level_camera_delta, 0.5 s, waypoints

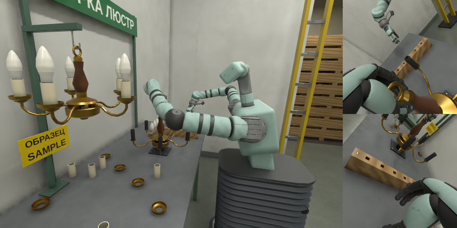R 162 378 1419, 0 100 0, -71 0 -71, 46, tips 13 10 105, 20 68 105, 5 68 106. L -60 259 1020, 0 100 -1, -31 0 -95, 17, tips 13 -25 104, 21 -54 105, 5 -55 105. Base. Camera 498, 0 24 97, 100 -2 0

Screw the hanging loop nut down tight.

R500500499500500501501t500499500i500500500m500500500 L501499500500521500507t500504500i500496500m500496500 B500500500
